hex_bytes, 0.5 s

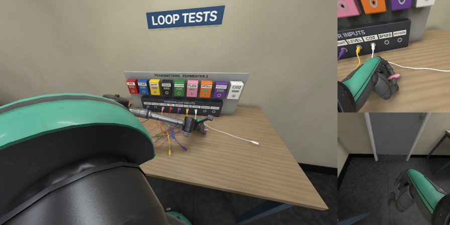R 563 381 -172, 13 89 44, 80 17 -58, 10, tips 18 29 106, 18 65 108, 7 43 74, -10 40 66, -22 39 59. L 194 552 471, 51 86 -5, -10 0 -99, 0, tips 17 -35 106, 18 -56 108, 7 -43 65, -9 -41 58, -21 -41 53. Base. Head 51 37. Camera 558, -4 64 77, 100 6 0

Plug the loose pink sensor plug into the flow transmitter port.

800800800800800800E57800800800800800800800800800800800800800800800A4B6FF4188A58C34E3FFF7F48328357ED7D08368007F37ED7F97E17E97FC7F37ED800800800800800
